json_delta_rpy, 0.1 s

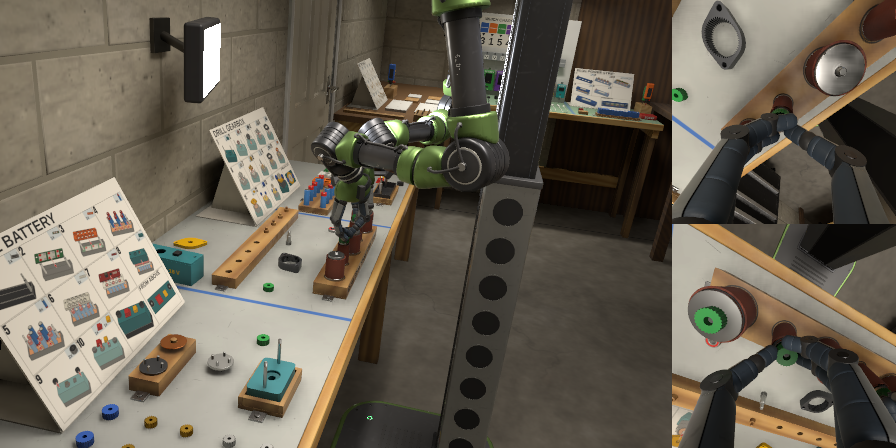R 241 -72 103, -1 1 -100, -56 83 2, 10, tips 0 -15 144, 12 7 144, -12 19 147. L 234 90 109, 3 3 -100, -72 -69 -4, 0, tips 0 8 140, 12 5 140, -12 -11 145. Base. Camera -20 1394 648, 20 -91 -36, -97 -24 8

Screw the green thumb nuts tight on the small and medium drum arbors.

{"right": {"position": {"x": -0.3, "y": -0.5, "z": 0.0}, "rotation": {"roll": -0.2, "pitch": 0.1, "yaw": -1.8}, "grip": 0.00}, "left": {"rotation": {"roll": -0.2, "pitch": 0.1, "yaw": -1.8}}}
